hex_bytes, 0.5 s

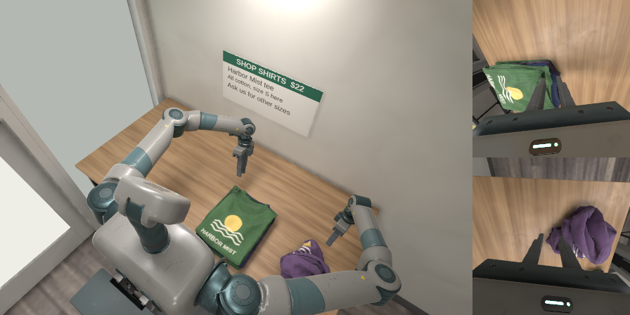R 481 1202 498, -17 97 -16, -69 -23 -69, 40. L 68 1157 832, -5 94 -33, 53 31 79, 28. Base. Camera 1319, 3 78 63, 100 -4 0

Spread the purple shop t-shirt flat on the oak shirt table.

7AC7408856AC83679FB09805804801800800800C78800800800
